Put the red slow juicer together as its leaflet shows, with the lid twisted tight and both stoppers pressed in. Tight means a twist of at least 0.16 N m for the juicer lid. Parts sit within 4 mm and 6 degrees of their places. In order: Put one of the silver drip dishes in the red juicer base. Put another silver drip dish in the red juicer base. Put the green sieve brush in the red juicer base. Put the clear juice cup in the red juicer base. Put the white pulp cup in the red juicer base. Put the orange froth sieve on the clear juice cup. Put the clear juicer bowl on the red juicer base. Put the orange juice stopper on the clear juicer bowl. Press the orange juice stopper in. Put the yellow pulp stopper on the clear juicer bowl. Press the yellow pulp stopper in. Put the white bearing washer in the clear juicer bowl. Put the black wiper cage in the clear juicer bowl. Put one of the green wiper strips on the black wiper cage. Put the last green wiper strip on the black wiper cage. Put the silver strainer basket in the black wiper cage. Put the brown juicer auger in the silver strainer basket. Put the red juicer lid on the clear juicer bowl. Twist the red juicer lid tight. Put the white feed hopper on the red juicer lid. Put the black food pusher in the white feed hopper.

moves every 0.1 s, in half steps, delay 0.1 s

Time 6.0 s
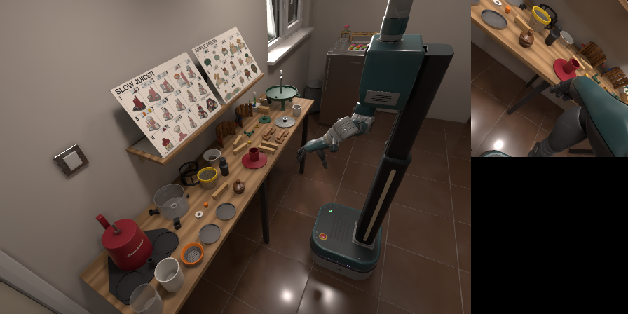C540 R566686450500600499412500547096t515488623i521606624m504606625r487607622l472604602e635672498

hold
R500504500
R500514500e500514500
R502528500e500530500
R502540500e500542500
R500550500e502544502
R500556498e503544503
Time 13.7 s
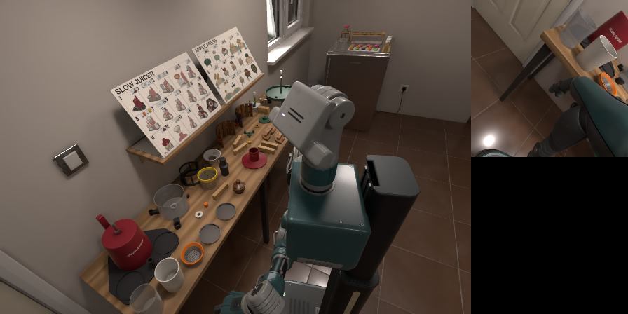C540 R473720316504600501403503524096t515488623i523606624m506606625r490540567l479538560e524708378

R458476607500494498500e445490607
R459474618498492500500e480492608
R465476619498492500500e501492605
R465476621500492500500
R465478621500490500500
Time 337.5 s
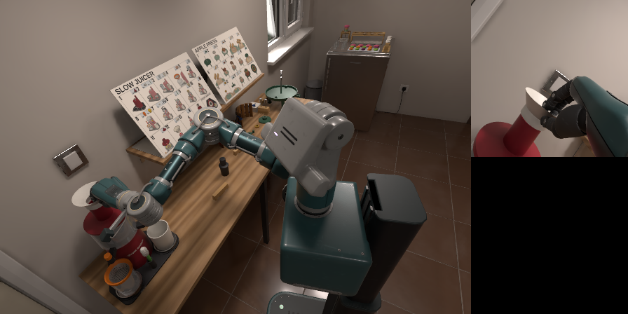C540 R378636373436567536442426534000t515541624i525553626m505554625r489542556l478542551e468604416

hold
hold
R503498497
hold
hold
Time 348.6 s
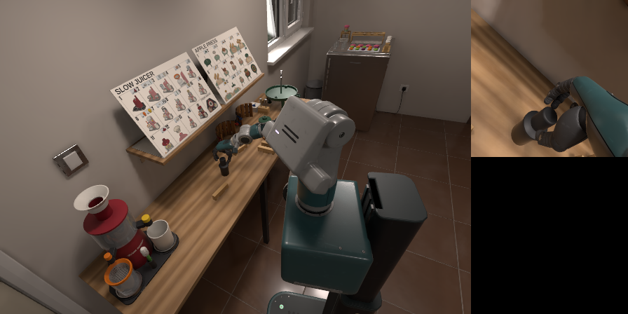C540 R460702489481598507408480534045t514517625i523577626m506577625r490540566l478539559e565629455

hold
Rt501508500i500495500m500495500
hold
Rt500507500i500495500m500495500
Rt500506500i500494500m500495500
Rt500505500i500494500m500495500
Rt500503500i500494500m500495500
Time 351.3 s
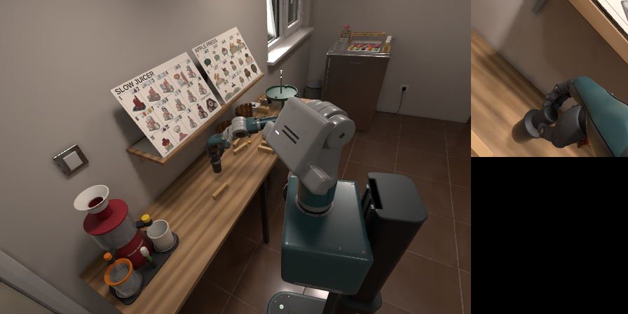C540 R453678468480598508408479533025t516528624i524568625m506568625r490543555l478542551e567630454

R464434396502500500500
R464434396
R464432396502498500500
R461430397
R459428401
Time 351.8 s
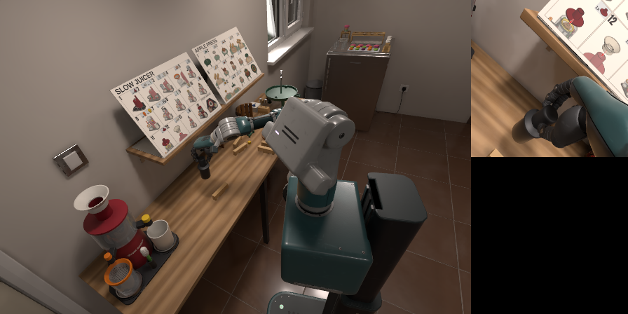C540 R443661442480597509408478532025t516528624i524568625m506568625r490543555l478542551e552625458

R453428406e408458508
R444426410502498500500e400444500
R437426416
R430426421
R426426426
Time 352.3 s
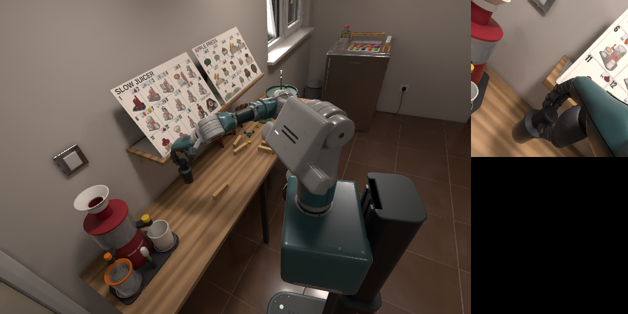C540 R429643420480597510408477531025t516528624i524568625m506568625r490543555l478542551e525611457

R423426432
R420426435500500500500e404442454
R418426437500500498500e408442445
R417424439502500498500e413448440
R417424440e417454432
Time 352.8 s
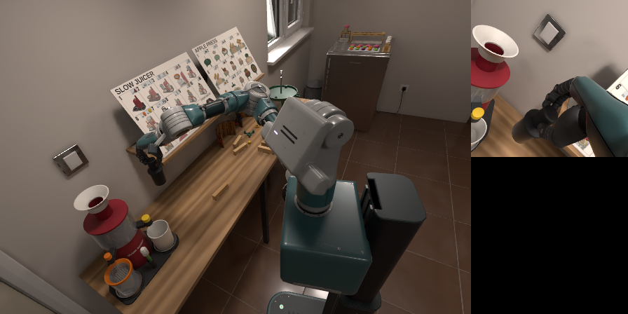C540 R409625403481598510407479531025t516528624i524568625m506568625r490543555l478542551e500596444

R417424440502500500500e422456427
R415428440e424460419
R414434438e425466412
R408442436e427474404
R406460436e430486400
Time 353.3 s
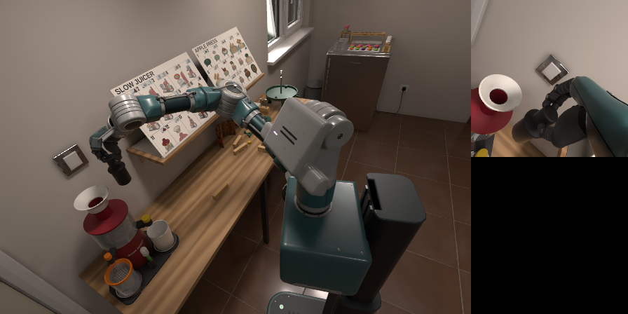C540 R386607388482598511407480531025t516528624i524568625m506568625r490543555l478542551e480586422

R407482438499500504500e434500401
R427510453501500506500
R461538475501500506500
R489550493
R502544502
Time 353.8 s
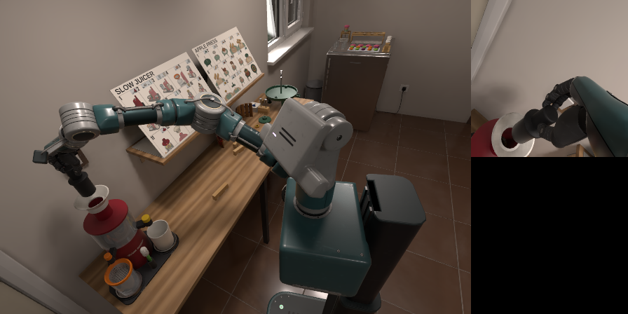C540 R369608377480597511408478531025t516528624i524568625m506568625r490543555l478542551e470589409

R504528499
R503512497
hold
R501500496
hold
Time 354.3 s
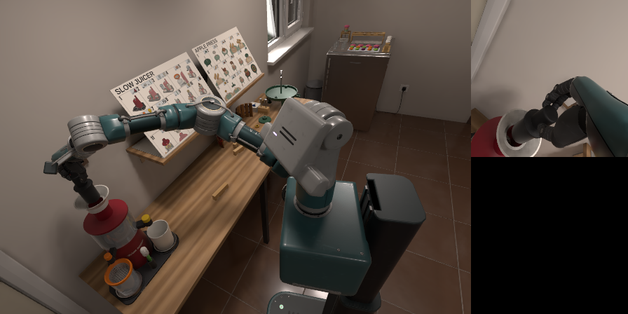C540 R369613377479597511408477531025t516528624i524568625m506568625r490543555l478542551e470590410

hold
hold
R505500497
hold
R504498499
R502498498
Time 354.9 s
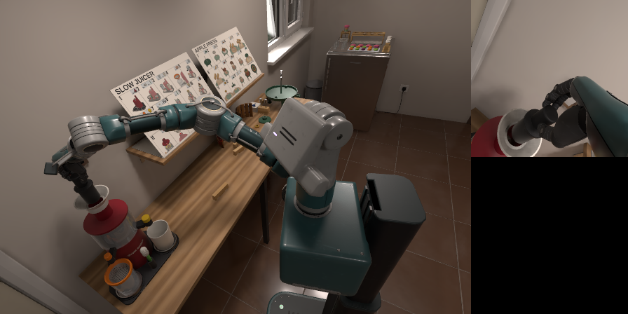C540 R369614377479597511408477531025t516528624i524568625m506568625r490543555l478542551e470590411

hold
hold
R501504496498500500500
R501508496496500499500
R503510497496500499500
R503510497
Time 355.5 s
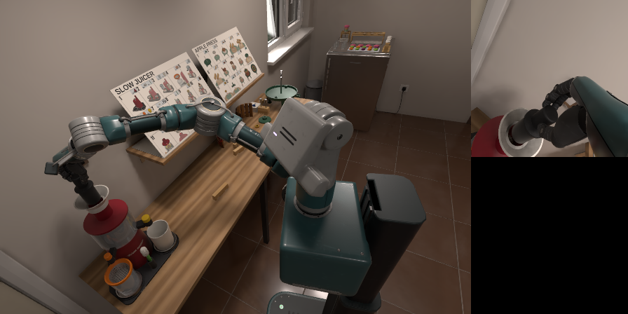C540 R369615377480598509408478531025t516528624i524568625m506568625r490543555l478542551e470591411

R503510497
R503510497
R503510497
R503510497
R501510496
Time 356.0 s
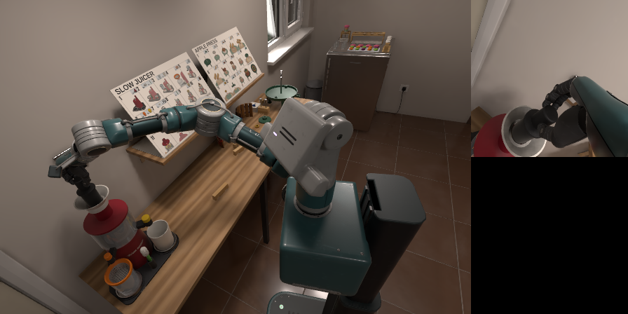C540 R369618377480598509408478531025t516528624i524568625m506568625r490543555l478542551e470593412

R500510498e500500500
R502510498
R502510498
R503510497
R503512497
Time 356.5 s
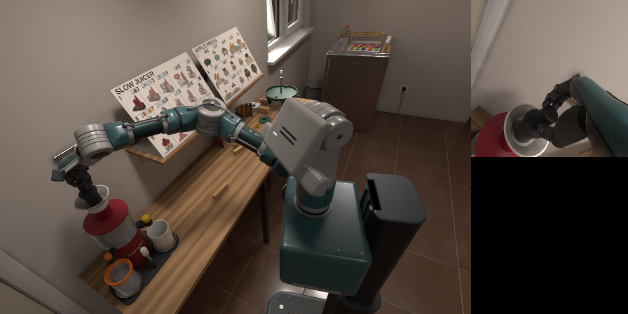C540 R369621377480598509408478531025t516528624i524568625m506568625r490543555l478542551e470593413

R503510497
R502510498
R501510496
R503512497t500517496i498491498m500493498
R503510497
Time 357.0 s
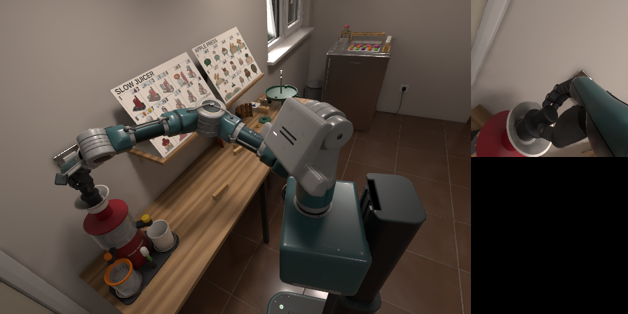C540 R369624377480598509408478531025t516528624i524568625m506568625r490543555l478542551e470595414

R502510498
R501510496
R501512496
R501510496
R503510497
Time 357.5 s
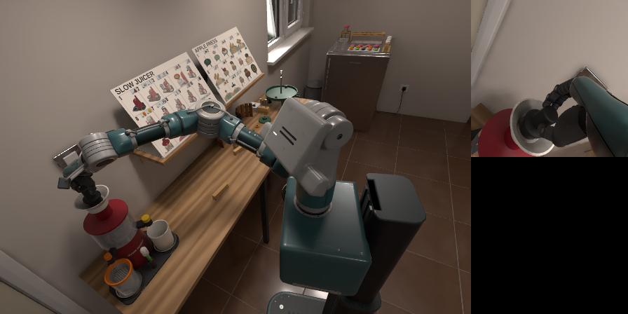C540 R369627377480598509408478531025t515528625i523568625m506568625r490543555l478542551e469596414

R503510497
R502512498
R502510498
R503510497
R503510497t502517495
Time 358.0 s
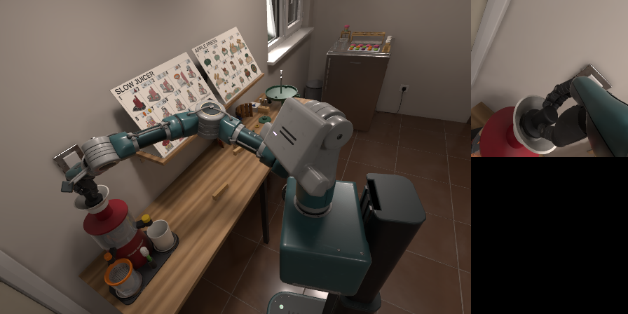C540 R369630377480598509408478531025t515528625i523568625m506568625r490543555l478542551e469597415

R503510497
R500510498
R500510498
hold
hold
